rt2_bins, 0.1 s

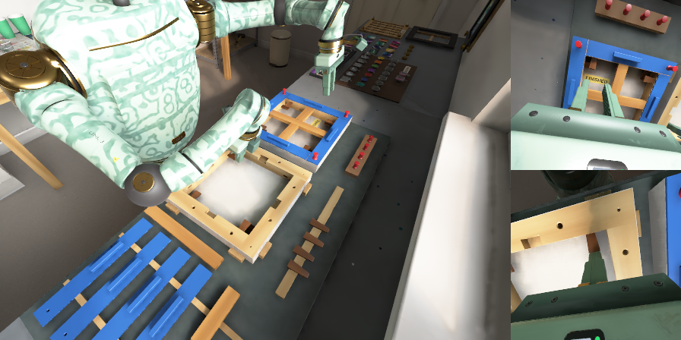R 395 38 36, -23 0 -97, 1 100 0, 0. L 525 368 162, 21 0 -98, -1 -100 0, 26. Base. Camera 720 -350 562, -36 54 -76, 82 57 1

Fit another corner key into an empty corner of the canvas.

0 131 127 131 128 128 128 255 128 128 128 128 128 128 195 128 128 128
